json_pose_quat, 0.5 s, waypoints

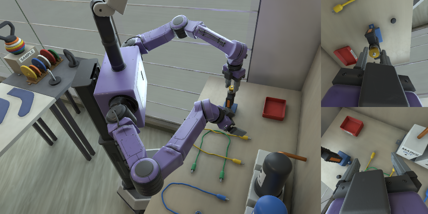R 539 -212 1024, 68 16 -71, 23 -97 0, 94. L 565 10 1036, 0 0 -100, -60 80 0, 38. Base. Camera 325 -840 1838, -10 69 -72, 99 0 -14
{"right": {"position": [0.539, -0.212, 1.024], "rotation": [0.045, -0.919, -0.107, -0.378], "gripper": 0.094}, "left": {"position": [0.565, 0.010, 1.036], "rotation": [0.001, 0.314, -0.949, -0.001], "gripper": 0.038}, "base": [0.000, 0.000, 0.000]}

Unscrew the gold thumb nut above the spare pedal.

{"right": {"position": [0.539, -0.212, 1.025]}, "left": {"position": [0.564, 0.010, 1.035], "rotation": [0.000, -0.286, -0.958, -0.001]}}
